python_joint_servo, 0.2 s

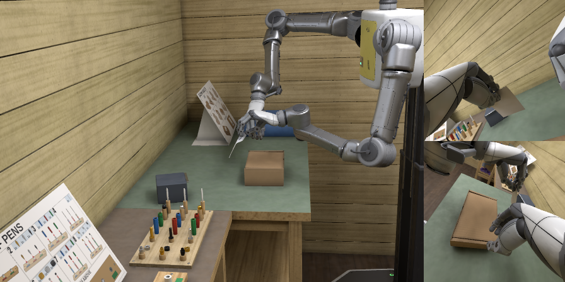R joints 85 53 -126 113 26 -9 64, 531 -116 145, -13 -2 -99, 45 89 -7, 23, tips 15 31 134, 25 70 135, 7 71 135, -12 71 132. L joints 9 13 -45 103 -56 -51 74, 610 50 201, 71 -6 -71, -71 -3 -71, 0, tips 18 -46 133, 26 -55 135, 6 -58 135, -11 -53 130. Torso joints 913. Base. Camera 648 1961 720, 4 -96 -27, -100 -3 -5
right.servo_j([1.492, 0.927, -2.206, 1.972, 0.460, -0.155, 1.124])
right.gripper.move(0.023)
right.move_thumb(0.015, 0.031, 0.134)
right.move_index(0.025, 0.070, 0.135)
right.move_middle(0.007, 0.071, 0.135)
right.move_ring(-0.012, 0.071, 0.132)
left.servo_j([0.166, 0.230, -0.788, 1.800, -0.972, -0.894, 1.298])
left.gripper.move(0.000)
left.move_thumb(0.018, -0.046, 0.133)
left.move_index(0.026, -0.055, 0.135)
left.move_middle(0.006, -0.058, 0.135)
left.move_ring(-0.011, -0.053, 0.130)
torso.move(0.913)
base.move(0.000, 0.000, 0.000)

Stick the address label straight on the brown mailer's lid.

right.servo_j([1.488, 0.926, -2.204, 1.970, 0.459, -0.155, 1.124])
right.move_middle(0.007, 0.070, 0.135)
left.servo_j([0.097, 0.220, -0.865, 1.855, -1.032, -0.892, 1.293])
left.move_thumb(0.019, -0.072, 0.120)
left.move_index(0.020, -0.037, 0.126)
left.move_middle(0.006, -0.049, 0.130)
torso.move(0.915)
